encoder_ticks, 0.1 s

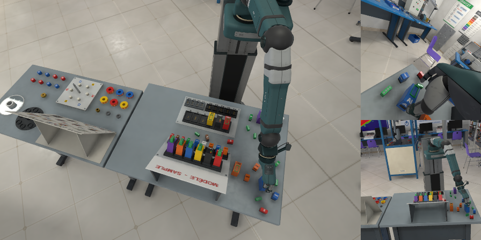R joints -8 81 64 -3 11, 741 122 81, 0 11 -99, 100 0 0, 44, tips 15 6 124, 15 88 125, 6 43 74. Torso joints 857. Base. Camera 1026 -186 1044, -51 -10 -86, -11 99 -5
1953,2969,2779,2018,2169,44,15,6,124,15,88,125,6,43,74,857,0,0,2048

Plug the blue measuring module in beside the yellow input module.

1952,2973,2776,2017,2169,43,15,8,124,15,85,125,7,43,75,856,0,0,2048
